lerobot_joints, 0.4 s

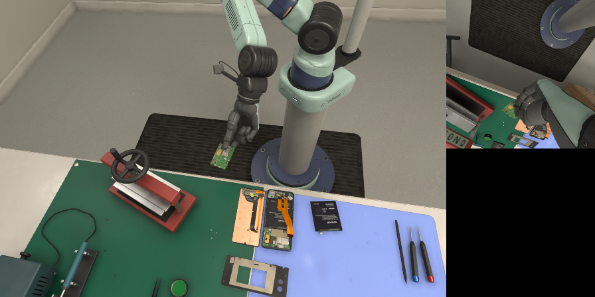R joints -126 -57 -87 128 89 -52 57, 472 136 90, 84 42 -35, -30 -17 -94, 0, tips 16 41 123, 23 55 124, 6 54 124, -10 43 56, -22 42 51. Camera 671 524 742, -24 -50 -83, -83 55 -9
{"j1.pos": -125.6, "j2.pos": -57.4, "j3.pos": -87.0, "j4.pos": 128.4, "j5.pos": 89.4, "j6.pos": -51.9, "j7.pos": 56.9, "grip.pos": 0, "thumb_x.pos": 15.8, "thumb_y.pos": 41.4, "thumb_z.pos": 123.3, "index_x.pos": 22.9, "index_y.pos": 55.3, "index_z.pos": 124.4, "middle_x.pos": 6.0, "middle_y.pos": 54.3, "middle_z.pos": 123.7, "ring_x.pos": -10.2, "ring_y.pos": 42.6, "ring_z.pos": 56.0, "little_x.pos": -21.7, "little_y.pos": 41.6, "little_z.pos": 51.0}

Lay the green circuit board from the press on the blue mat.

{"j1.pos": -132.1, "j2.pos": -50.4, "j3.pos": -78.6, "j4.pos": 139.4, "j5.pos": 80.6, "j6.pos": -54.1, "j7.pos": 81.2, "grip.pos": 0, "thumb_x.pos": 16.8, "thumb_y.pos": 50.8, "thumb_z.pos": 120.0, "index_x.pos": 22.2, "index_y.pos": 50.8, "index_z.pos": 122.7, "middle_x.pos": 5.6, "middle_y.pos": 50.3, "middle_z.pos": 121.8, "ring_x.pos": -10.8, "ring_y.pos": 43.2, "ring_z.pos": 56.0, "little_x.pos": -21.0, "little_y.pos": 40.7, "little_z.pos": 51.8}
